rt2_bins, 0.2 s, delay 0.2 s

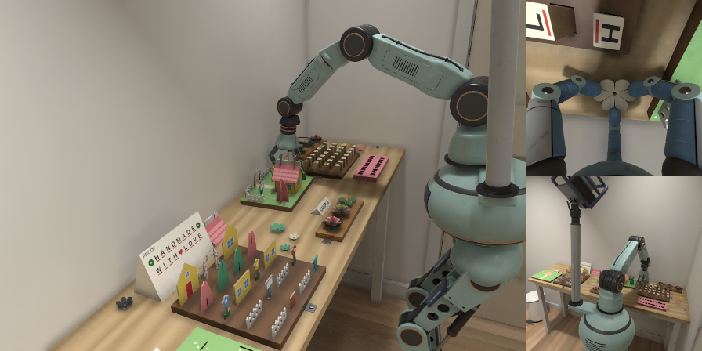R 606 -101 13, 9 0 -100, 38 93 4, 39, tips 0 -27 133, 24 14 132, -24 14 133. Base. Camera -3 1241 616, 43 -81 -39, -89 -45 -5

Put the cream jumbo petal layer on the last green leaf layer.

0 117 132 148 127 129 126 211 128 128 128 128 128 128 128 128 128 128 128 128
